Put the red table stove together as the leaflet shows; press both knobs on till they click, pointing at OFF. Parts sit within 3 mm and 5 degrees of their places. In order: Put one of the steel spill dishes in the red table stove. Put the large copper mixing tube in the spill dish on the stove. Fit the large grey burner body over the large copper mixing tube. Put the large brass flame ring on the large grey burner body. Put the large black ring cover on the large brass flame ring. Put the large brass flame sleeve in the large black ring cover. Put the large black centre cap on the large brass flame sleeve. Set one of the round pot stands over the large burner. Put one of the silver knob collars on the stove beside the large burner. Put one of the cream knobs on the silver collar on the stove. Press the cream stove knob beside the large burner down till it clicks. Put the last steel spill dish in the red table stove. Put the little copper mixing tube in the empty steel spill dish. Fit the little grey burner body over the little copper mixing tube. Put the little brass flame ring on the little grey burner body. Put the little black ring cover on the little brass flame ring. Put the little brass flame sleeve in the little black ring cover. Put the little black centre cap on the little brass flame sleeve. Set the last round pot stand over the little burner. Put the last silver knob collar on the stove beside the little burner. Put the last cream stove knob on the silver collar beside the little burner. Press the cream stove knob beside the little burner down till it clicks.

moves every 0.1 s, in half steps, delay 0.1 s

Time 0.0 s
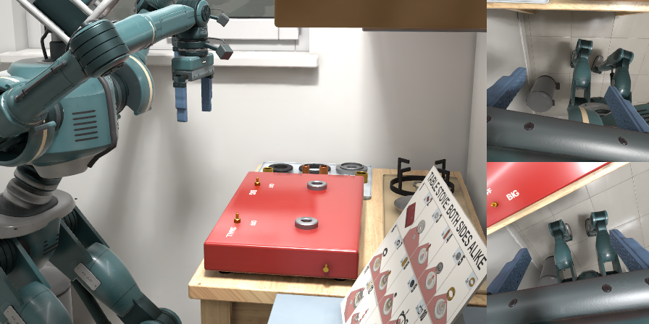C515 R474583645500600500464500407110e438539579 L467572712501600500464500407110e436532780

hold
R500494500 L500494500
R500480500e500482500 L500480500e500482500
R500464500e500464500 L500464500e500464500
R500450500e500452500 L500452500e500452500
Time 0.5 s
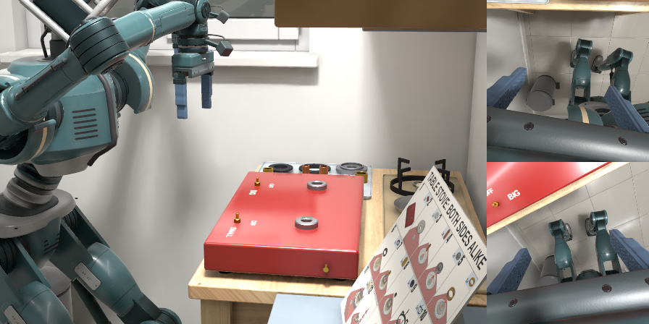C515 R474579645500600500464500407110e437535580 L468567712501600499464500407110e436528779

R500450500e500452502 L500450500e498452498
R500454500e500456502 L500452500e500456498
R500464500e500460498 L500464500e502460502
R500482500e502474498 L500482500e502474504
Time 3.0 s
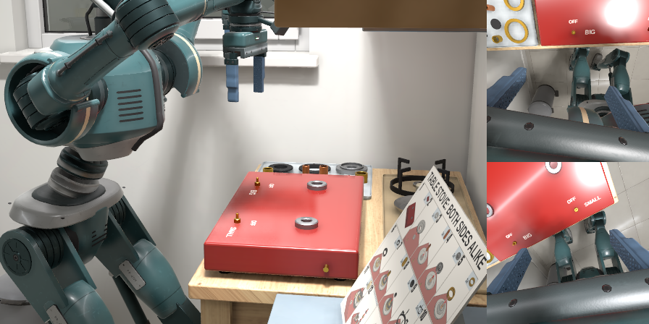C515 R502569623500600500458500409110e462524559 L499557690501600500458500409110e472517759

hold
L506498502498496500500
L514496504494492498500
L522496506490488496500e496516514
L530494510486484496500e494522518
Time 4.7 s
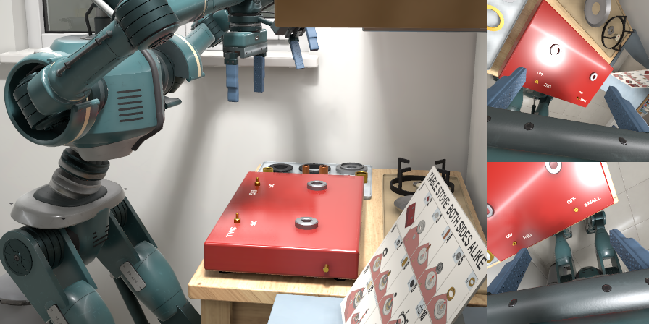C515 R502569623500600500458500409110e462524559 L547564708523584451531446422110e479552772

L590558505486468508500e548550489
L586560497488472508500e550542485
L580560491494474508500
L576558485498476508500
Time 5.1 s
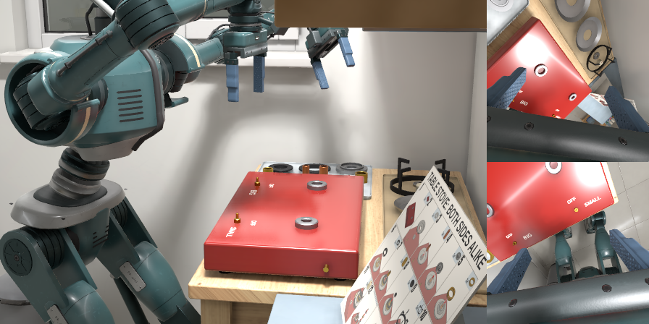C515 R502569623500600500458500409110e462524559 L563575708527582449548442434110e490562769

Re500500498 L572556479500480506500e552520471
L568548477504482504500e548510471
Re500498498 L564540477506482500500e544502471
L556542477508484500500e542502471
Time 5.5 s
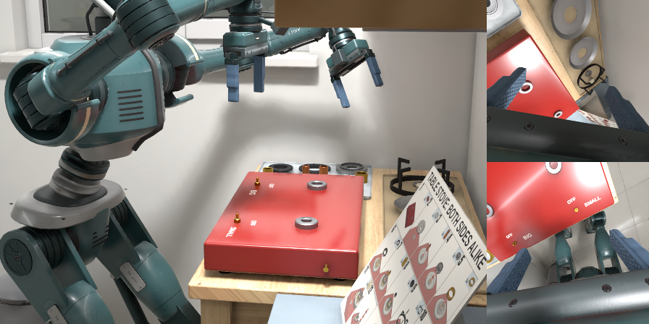C515 R502569623500600500458500409110e462524559 L578585704531583454560445441110e500565763

Re498500500 L548530483508488500500e534496474
L542524485510490498500e534494474
Re498500500 L538516488510490496500e526492478
L530514490508492498500e520492480
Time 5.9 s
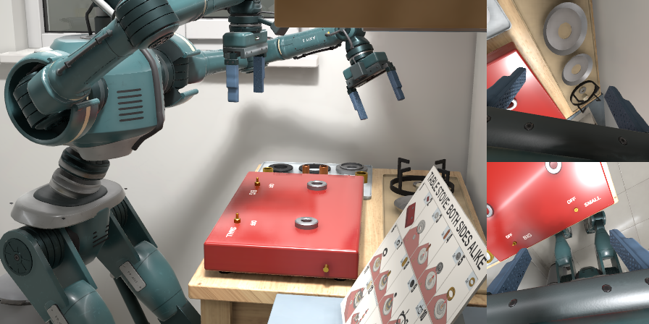C515 R502569623500600500458500409110e462524559 L588591701535586462564449443110e507564757

L524508494506494498500e516492484
L518504496506496498500e512494488
L510502498504496498500e506496494
hold
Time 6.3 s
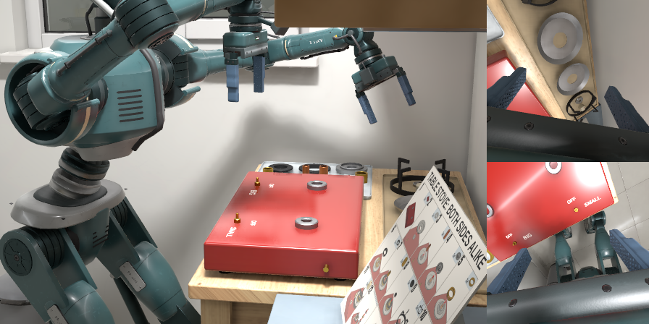C515 R502569623500600500458500409110e462524559 L593593699538587468566450444110e510563755

L500502500
hold
hold
hold
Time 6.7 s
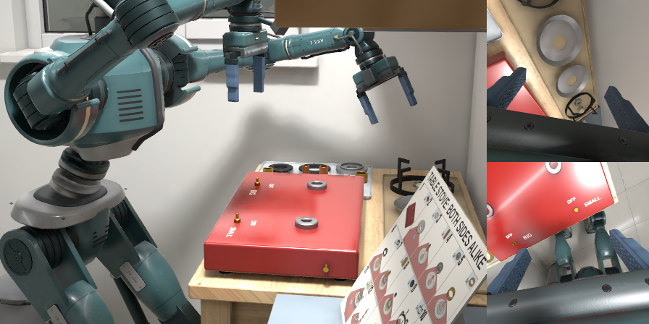C515 R502569623500600500458500409110e462524559 L593593699538587468567450444110e510563755

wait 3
L498500502
hold
L500500500
hold
L500504498
L500514500
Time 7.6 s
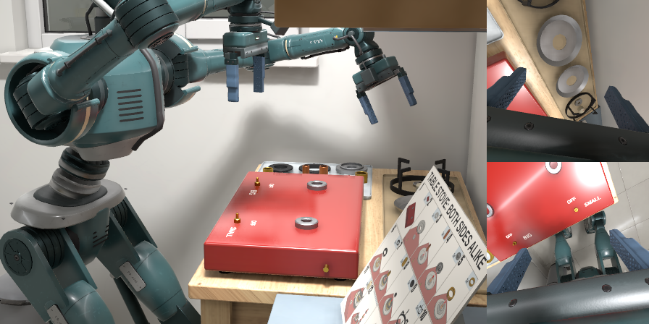C515 R502569623500600500458500409110e462524559 L593593699538587468566450444110e510563755

L500532500500500500460
L500556500500500500460
L500578500500500500460
L500598500500500498460
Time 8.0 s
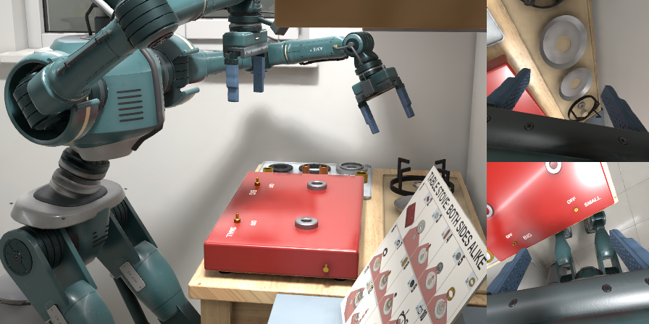C515 R502569623500600500458500409110e462524559 L593604699538587468567450444090e509565756

L500612500500500498460
L498618500500500500460
L500610500498500500460
L500596500498500500460
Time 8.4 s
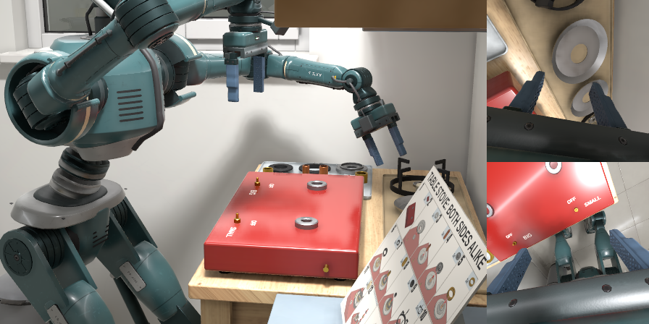C515 R502569623500600500458500409110e462524559 L593628699538587468566450444054e509570756

L500576500500500500460
L500550498500502500467
L500528500e504500496
L500510500
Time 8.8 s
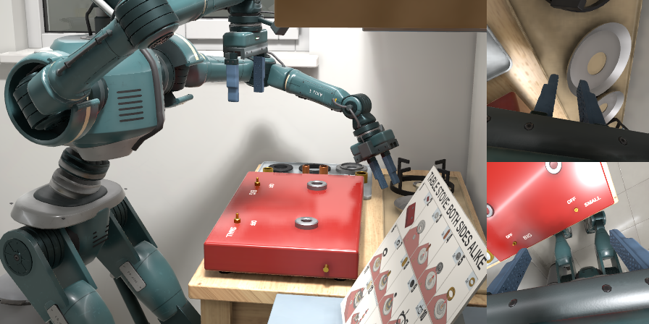C515 R502569623500600500458500409110e462524559 L593640699538586467566450444018e510573754

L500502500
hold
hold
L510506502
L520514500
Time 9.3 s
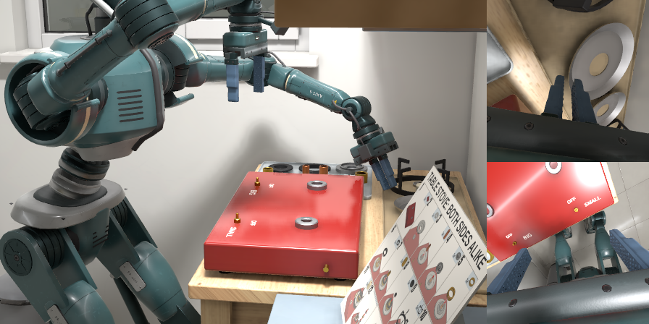C515 R502569623500600500458500409110e462524559 L593640699538586467566450444012e510573754

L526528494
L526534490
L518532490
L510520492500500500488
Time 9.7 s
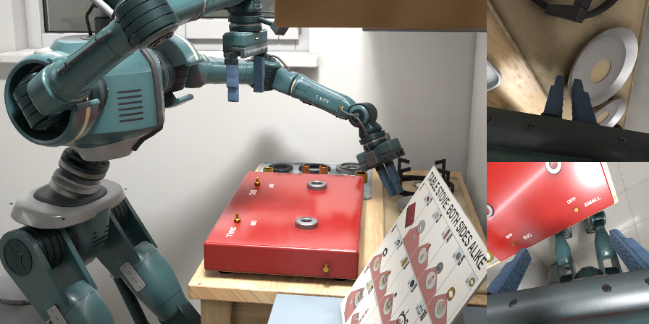C515 R502569623500600500458500409110e462524559 L598647698538586467566450444012e514576749

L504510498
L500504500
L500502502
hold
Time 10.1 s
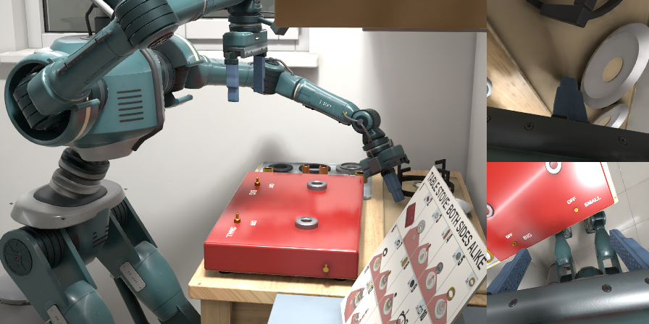C515 R502569623500600500458500409110e462524559 L599648697538586467566450444000e515577748

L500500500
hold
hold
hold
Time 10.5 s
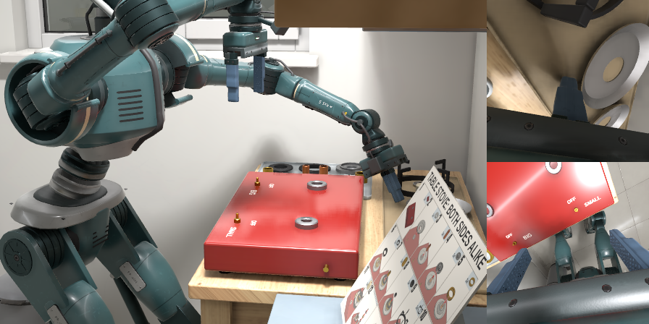C515 R502569623500600500458500409110e462524559 L599648698538586467566450444000e515577748

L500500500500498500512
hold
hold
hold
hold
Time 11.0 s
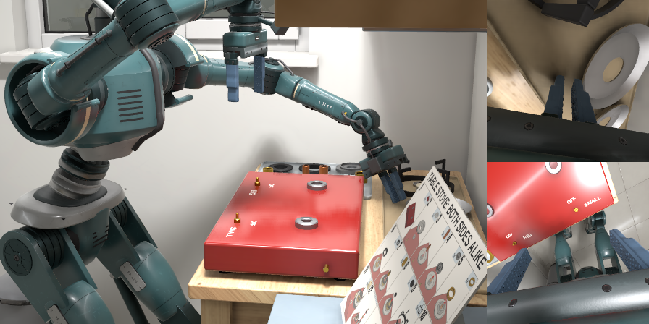C515 R502569623500600500458500409110e462524559 L599648698538586468566450445012e515577748

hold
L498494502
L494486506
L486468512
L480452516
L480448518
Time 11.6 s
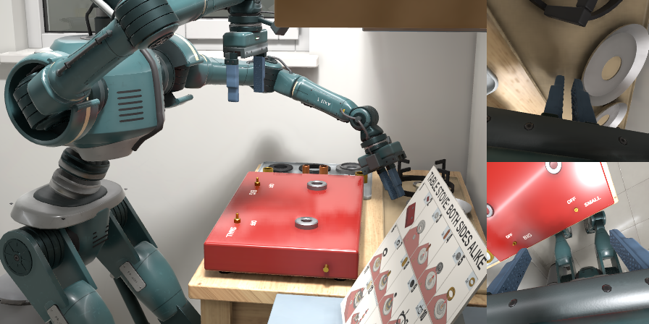C515 R502569623500600500458500409110e462524559 L597644699538586468566450445012e512574752

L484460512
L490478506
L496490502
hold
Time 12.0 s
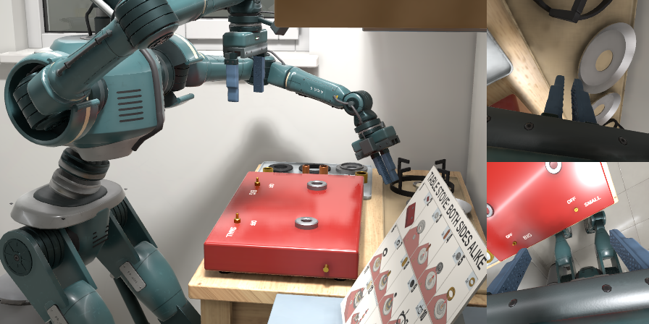C515 R502569623500600500458500409110e462524559 L594637701538586468566450444012e509572755

hold
hold
L514500498
L528500494
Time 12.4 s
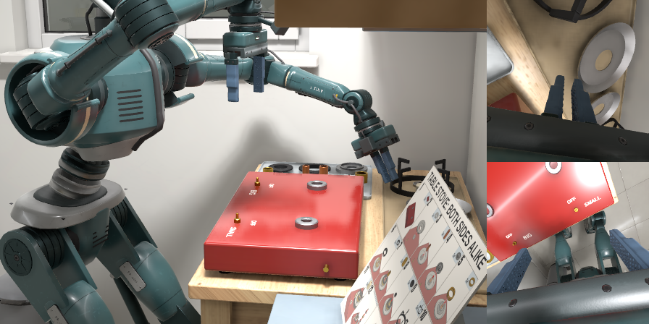C515 R502569623500600500458500409110e462524559 L595636702538586468566450445012e510572754

L536500492
L534500494
L520500496
hold
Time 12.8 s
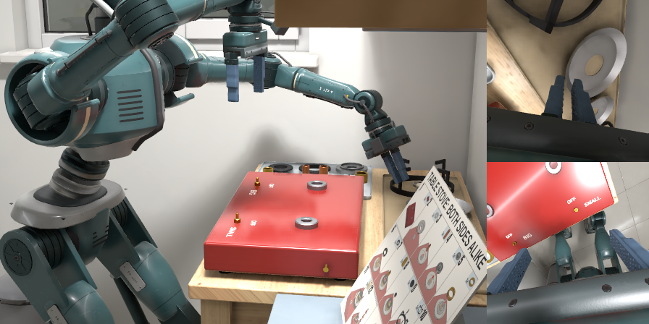C515 R502569623500600500458500409110e462524559 L601636700538587467566450445012e514573750

hold
hold
L506514498
L514528492
L520546484
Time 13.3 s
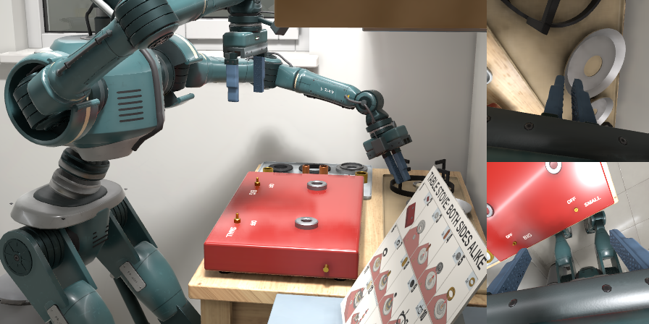C515 R502569623500600500458500409110e462524559 L602638700538586467566450445012e515575748

L522552482
L518544484
L512526490500500498488
L504512496
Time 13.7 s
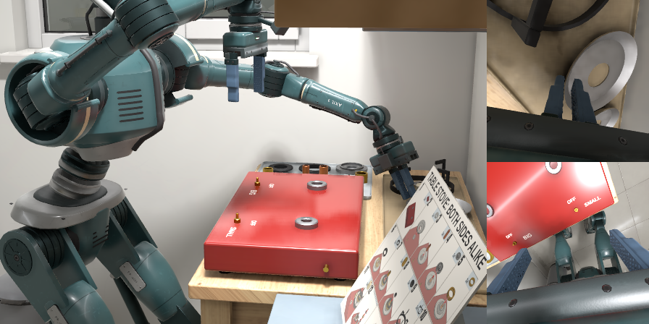C515 R502569623500600500458500409110e462524559 L606647696538586467566450444012e519579742

L500504500
L500500502
hold
hold
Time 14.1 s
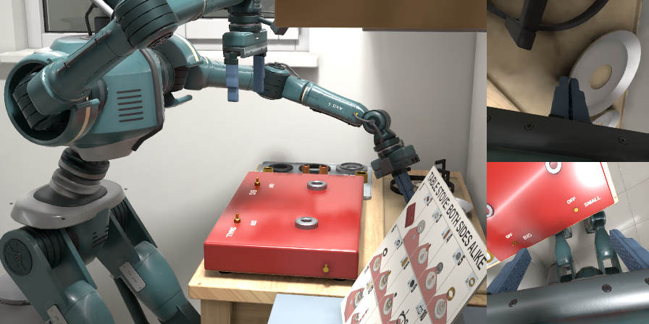C515 R502569623500600500458500409110e462524559 L606648696539586467565449444002e519579742

L500502500502500502500
hold
hold
L500488500494500494500
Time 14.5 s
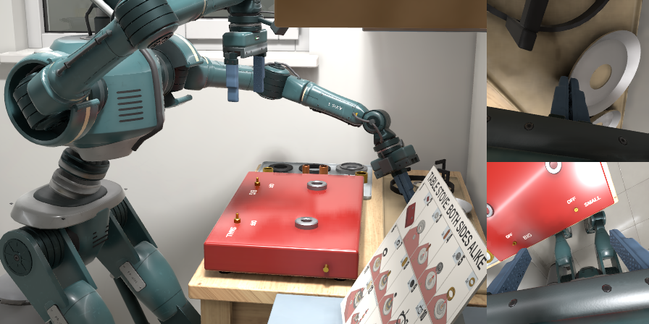C515 R502569623500600500458500409110e462524559 L606648696539586468565449444002e519579742

L502470500488500486500
L500442500482500482500
L492420498480502480500
L450414501486510486500
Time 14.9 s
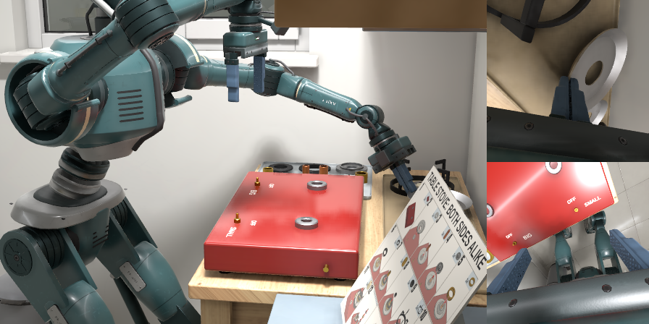C515 R502569623499600500458500409110e462524559 L605637696549576458558435450001e513576750

L404430503496520494500
L374448504500526498500
L364464504500528500500
L360472504498530502500
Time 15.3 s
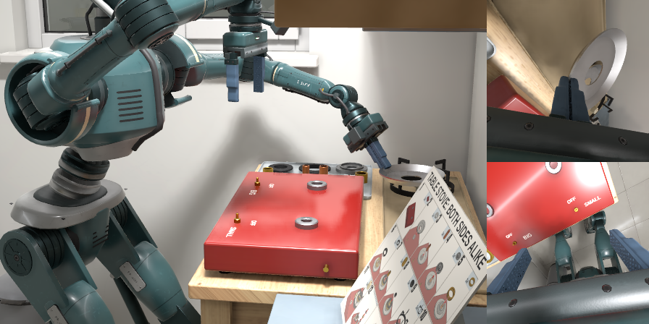C515 R502569623499600500458500409110e462524559 L578625697542574448546433442001e497568765

L360474504498530502500
L358478504500530502500e409466543
L360482502500530500500
L368490502498528500500
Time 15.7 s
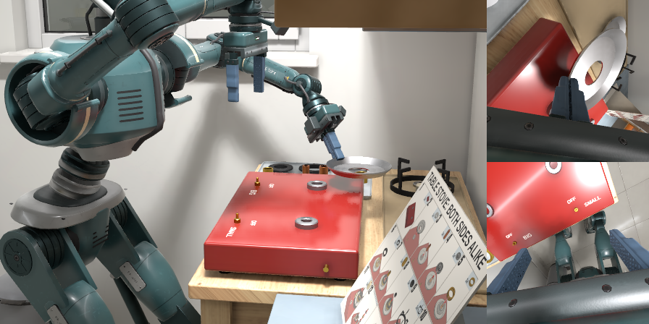C515 R502569623499600500458500409110e462524559 L553620697532574441534433434001e478561774

L382500503498526502500
L418510503500518502500
L452516501500512502500
L478512500
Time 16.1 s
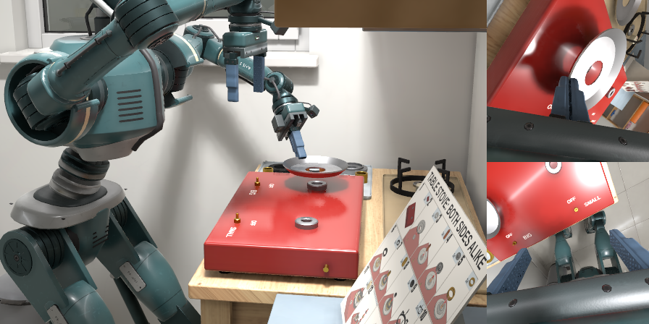C515 R502569623500600500458500409110e462524559 L535622698524574437525433430001e466557776

hold
hold
L500500500
L502500498
L510502494
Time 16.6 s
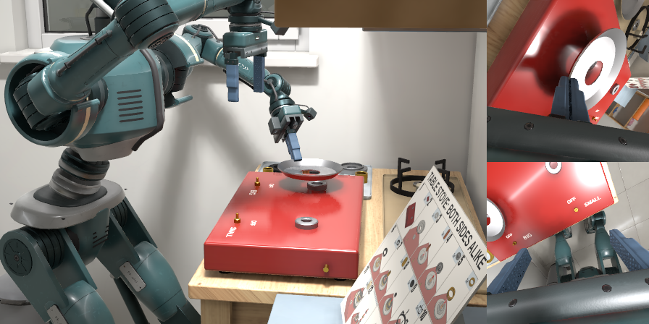C515 R502569623500600500458500409110e462524559 L534622698523574437525433430001e466557776

L518506490
L520516488
L516526490
L508528494
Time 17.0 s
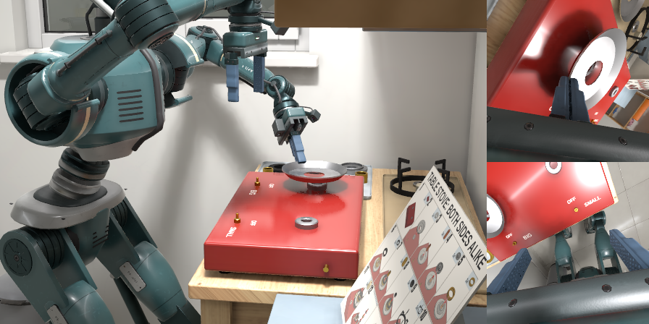C515 R502569623500600500458500409110e462524559 L537625696523574437525433430001e472558775

L504524500
L500518500
L500514500
L500510500
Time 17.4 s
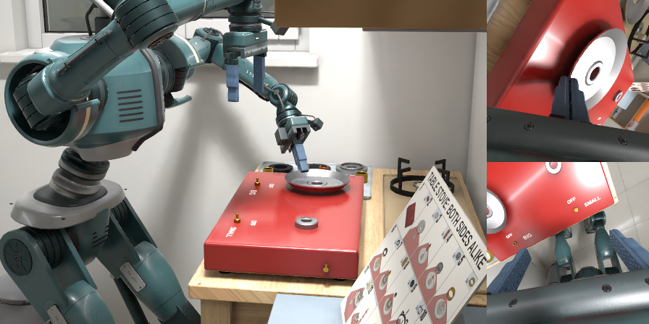C515 R502569623500600500458500409110e462524559 L538630695523574437525433430001e474559775

hold
hold
hold
L500496496500500500511
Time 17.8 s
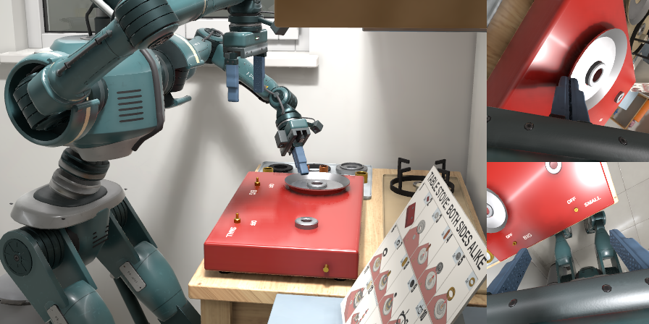C515 R502569623500600500458500409110e462524559 L538631695523574437525433430001e474559775

L502494494
hold
L500498500
L496490508
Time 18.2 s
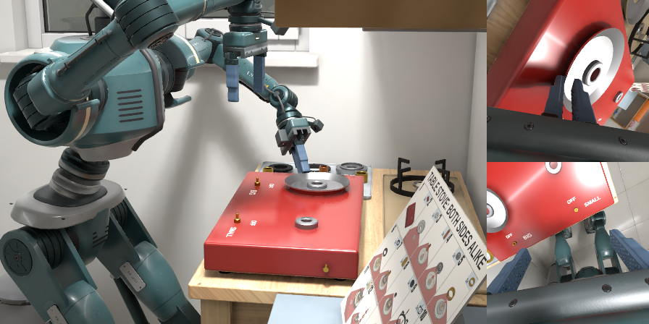C515 R502569623500600500458500409110e462524559 L538630695523574437525433430012e474559775

L494480518
L498466534504502502500
L507460550512506504523
L523480580526510508500e496502500
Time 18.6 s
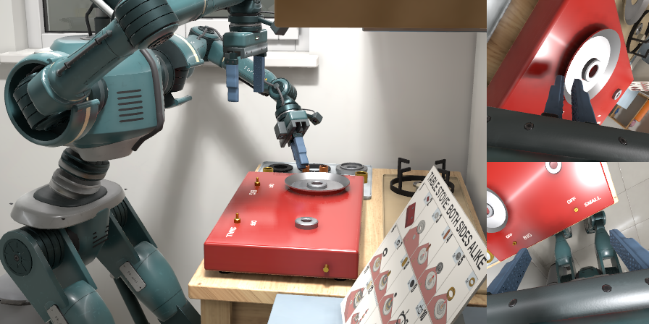C515 R502569623500600500458500409110e462524559 L538623701521577440525436427016e469557776

L537506608538514512500e522508496
L546520621544516513500e536510494
L546524623546518511500
L546526623548518509500
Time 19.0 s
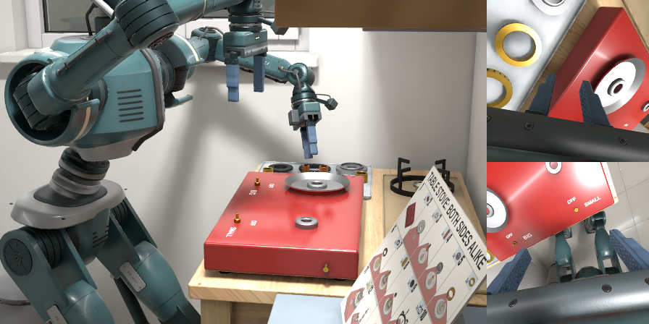C515 R502569623500600500458500409110e462524559 L546626725508592463520462410035e475559775

L548526623548516507500
L541524611542514505500
L535520598538512506500
L527514570528510504500
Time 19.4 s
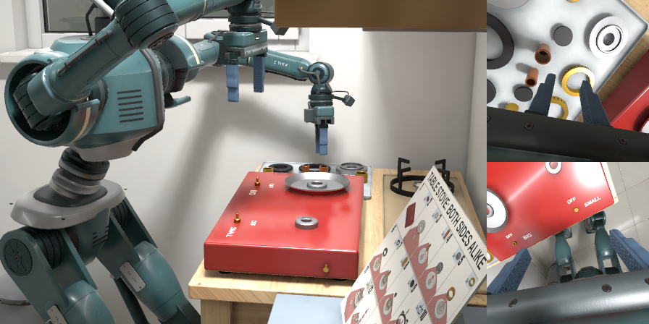C515 R502569623500600500458500409110e462524559 L555630748501600492511491401035e483561772

L519510542518506502500
L508506520
L502502506
hold
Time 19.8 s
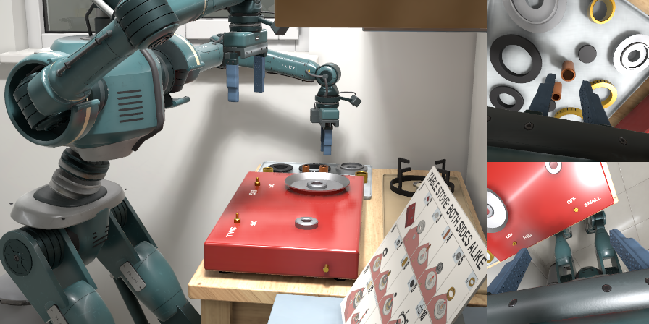C515 R502569623500600500458500409110e462524559 L557631754500600499509499400035e486562771

hold
hold
L498514498
L494530496
L492550496
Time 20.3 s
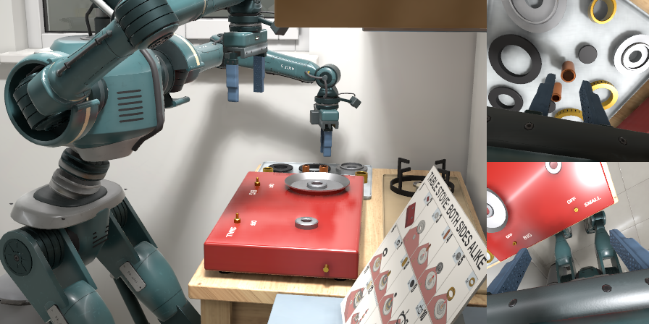C515 R502569623500600500458500409110e462524559 L557634754500600499509499400035e486562771

L494560496
L498552498
L500532498500502498481
L500516500
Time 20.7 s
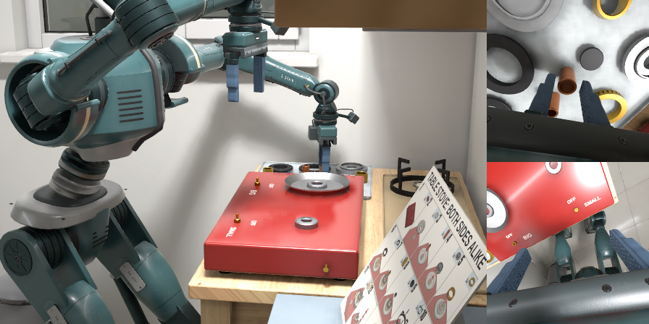C515 R502569623500600500458500409110e462524559 L556645753500600499508499400031e488564770

L500506500500500500500
L500502500
hold
hold
L500488500500500500490
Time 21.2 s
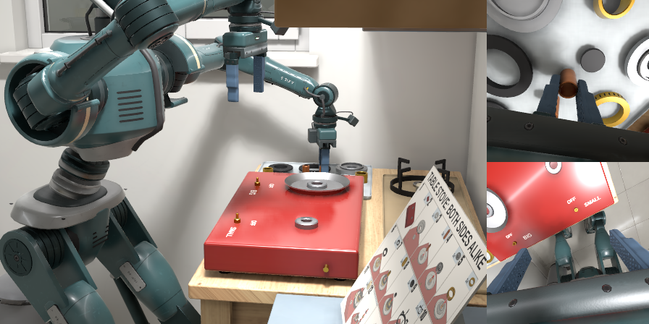C515 R502569623500600500458500409110e462524559 L556645753500600499508499400023e488564770

L500470494
L498444472
L491430444
L487436410
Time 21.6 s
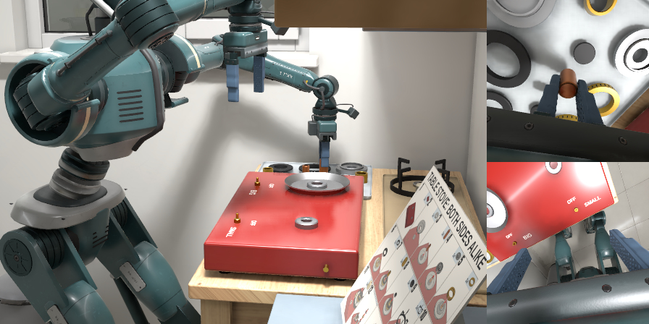C515 R502569623500600500458500409110e462524559 L555635747500600500508500400023e486562771

L483450384
L480460374
L480460372500500500500
L482460372
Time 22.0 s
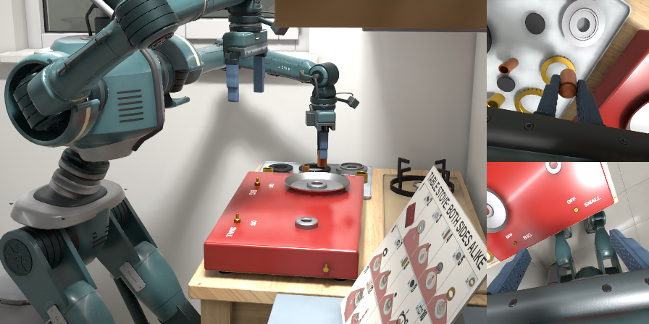C515 R502569623500600500458500409110e462524559 L551626722500600500508500400023e492565768

L482460370e565522459
L482462374e569518451
L480464374e573514441
L480474380500500500500
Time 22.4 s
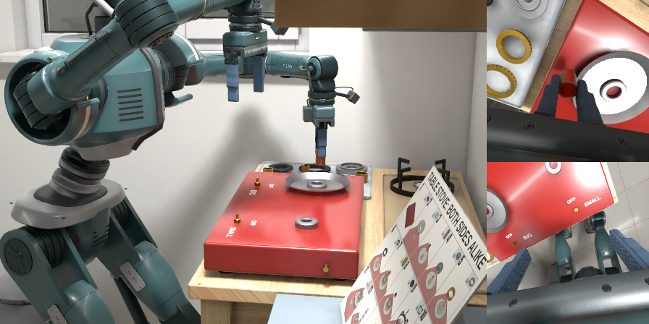C515 R502569623499600500458500409110e462524559 L547618695500600500508500400023e507569758

L485488396
L489504428
L493516458
L498514482
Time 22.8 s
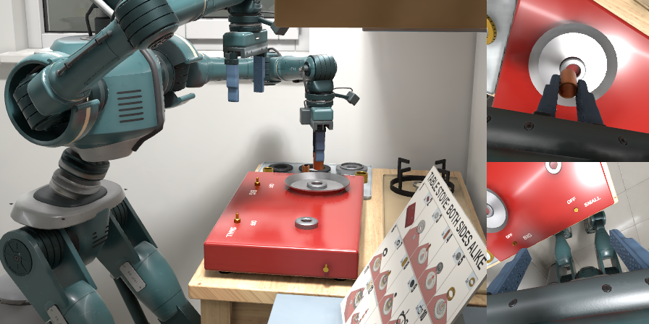C515 R502569623500600500458500409110e462524559 L545618679500600500508500400023e516572747

hold
hold
L500500502
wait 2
L498510498
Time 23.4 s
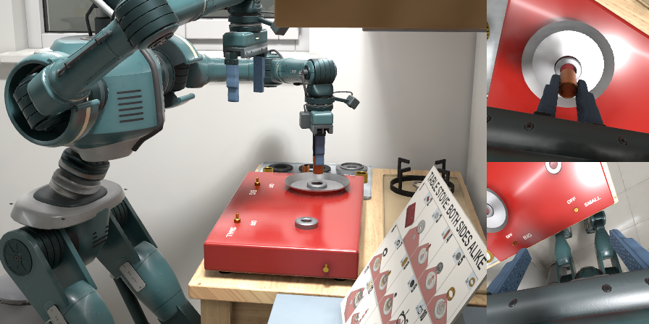C515 R502569623500600500458500409110e462524559 L545619678500600500508500400023e516573747

L496522498
L496532498
L498532498
L500526498
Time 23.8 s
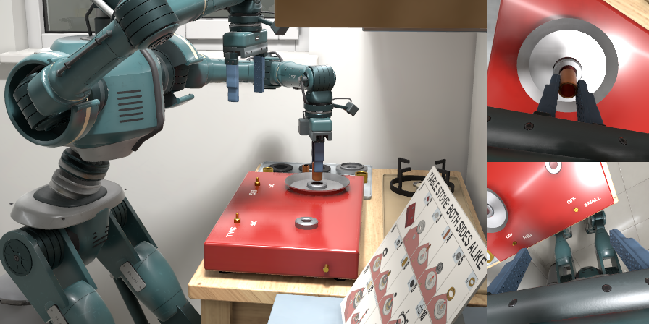C515 R502569623500600500458500409110e462524559 L544624678500600500508500400023e516574747

L500520498
L500518500
L500522500
L500526500
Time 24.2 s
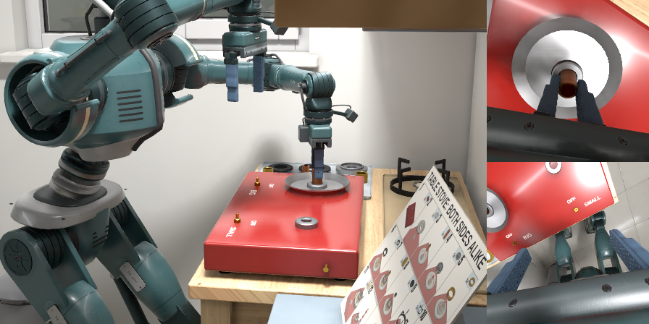C515 R502569623500600500458500409110e462524559 L544627678500600500508500400023e516575747

L498524500
L498522500
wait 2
L498512500
L498504500
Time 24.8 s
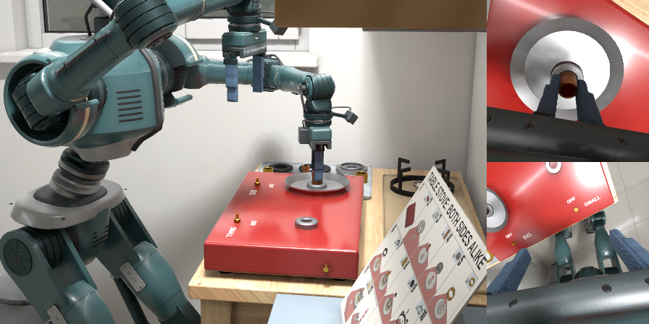C515 R502569623500600500458500409110e462524559 L544628678501600499508499400023e516575747

L498502500
L498502500500500502510
hold
L500500500500500500500
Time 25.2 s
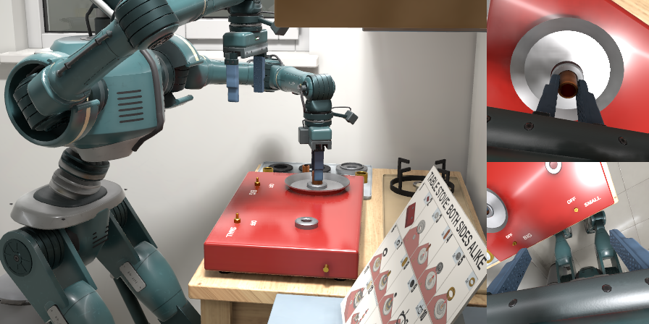C515 R502569622500600500458500409110e462524559 L544628678500600500508500400033e516576747

hold
L500496500
L500486500
L502470502
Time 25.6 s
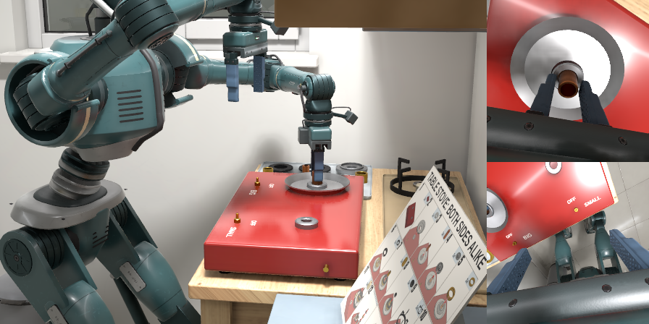C515 R502569623500600500458500409110e462524559 L544626678500600500508500400033e516575747

L506444514500498500500
L514430536500494500540
L527456574500488500540
L537498604500484502540
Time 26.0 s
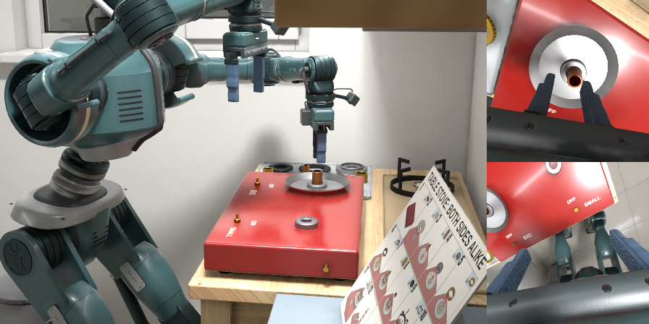C515 R502569622500600500458500409110e462524559 L547616685500600499512499401045e513571752

L544522621500480502540
L546530623500480500540
L546530623502480498538
L546530623502480500500
